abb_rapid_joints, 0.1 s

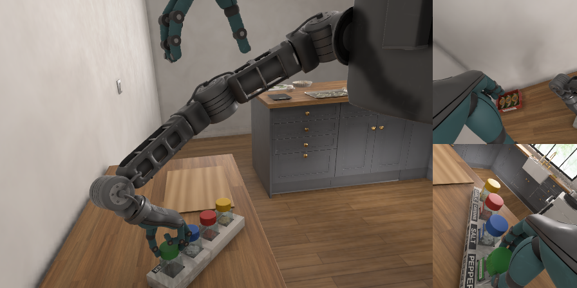R joints 62 26 -83 51 -91 104 25, 513 -254 103, 0 0 -100, -100 -2 0, 41, tips 15 17 125, 24 74 126, 6 73 126, -10 41 66. L joints 111 14 -78 103 76 -100 85, 454 -59 573, 0 0 -100, -100 0 0, 96, tips 15 12 123, 21 -106 124, 4 -106 125, -13 -107 122. Torso joints 574. Base. Camera 639 349 591, -39 -85 -35, -90 43 -6
T_ROB_R: MoveAbsJ [61.9,25.5,-82.9,51.1,-90.9,103.6,25.0], vmax, fine, tool0;
T_ROB_R: g_MoveTo 41.2;
T_ROB_R: Set_thumb [14.9,17.5,125.1];
T_ROB_R: Set_index [24.5,73.9,126.0];
T_ROB_R: Set_middle [6.0,73.5,125.9];
T_ROB_R: Set_ring [-10.0,40.5,65.7];
T_ROB_L: MoveAbsJ [111.1,14.3,-78.5,102.5,76.4,-100.4,85.4], vmax, fine, tool0;
T_ROB_L: g_MoveTo 96.0;
T_ROB_L: Set_thumb [15.1,12.0,123.1];
T_ROB_L: Set_index [21.1,-105.7,124.2];
T_ROB_L: Set_middle [4.0,-106.3,125.3];
T_ROB_L: Set_ring [-12.5,-106.8,121.6];
Set_torso [573.8];
Set_base [0.0,0.0,0.0];

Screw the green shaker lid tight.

T_ROB_R: MoveAbsJ [61.9,25.5,-82.9,51.0,-91.0,103.5,25.2], vmax, fine, tool0;
T_ROB_R: g_MoveTo 25.2;
T_ROB_R: Set_thumb [16.9,39.5,119.1];
T_ROB_R: Set_index [22.5,62.8,123.0];
T_ROB_R: Set_middle [6.0,64.5,121.9];
T_ROB_R: Set_ring [-10.0,40.5,62.7];
